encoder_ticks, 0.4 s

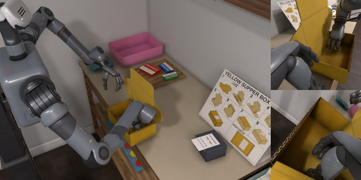R joints 19 29 -36 92 64 -68 -56, 488 -86 19, -1 -2 -100, 3 100 -2, 35, tips 17 22 123, 26 73 124, 6 72 124, -15 73 121. L joints 74 78 -119 103 1 25 100, 468 176 149, -31 -38 -87, -75 66 -2, 52, tips 17 -13 124, 27 -80 125, 6 -81 124, -16 -81 121. Torso joints 767. Base. Camera 38 -1065 1123, 34 72 -61, 88 -46 -6
2263,2374,1635,3090,2772,1273,1407,35,17,22,123,26,73,124,6,72,124,-15,73,121,2885,2939,696,3222,2064,2327,3191,52,17,-13,124,27,-80,125,6,-81,124,-16,-81,121,767,0,0,2048

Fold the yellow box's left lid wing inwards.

2265,2369,1624,3074,2758,1279,1407,38,17,22,123,27,81,125,6,72,125,-15,73,120,2787,2927,772,3141,2208,2357,3191,52,17,-13,124,27,-80,125,6,-81,125,-16,-81,121,766,0,0,2048
